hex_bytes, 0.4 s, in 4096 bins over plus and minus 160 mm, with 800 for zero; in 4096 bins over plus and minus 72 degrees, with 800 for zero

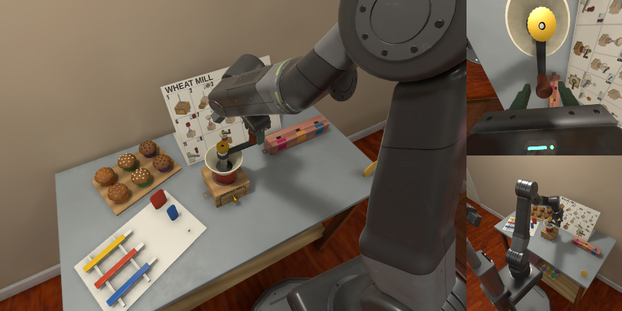R 54 531 501, 14 97 19, -50 -9 86, 56. Base. Camera 764, -1 79 62, 100 1 0

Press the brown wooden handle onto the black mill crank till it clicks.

77A7C457B80B8077FE7D1800800800
